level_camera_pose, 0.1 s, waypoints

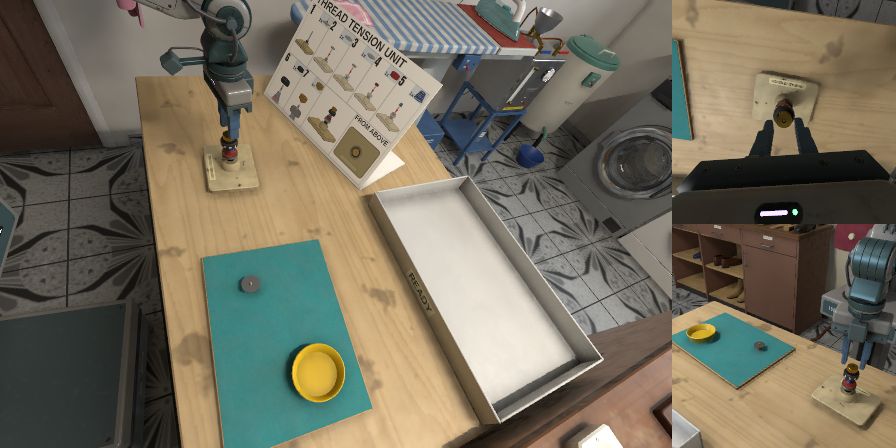R -115 468 532, 0 100 0, -55 0 83, 30. Camera 598, 19 81 56, 97 -23 0
R471617383500600500445500583030

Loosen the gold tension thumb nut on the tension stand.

R471621383500600500445500583030
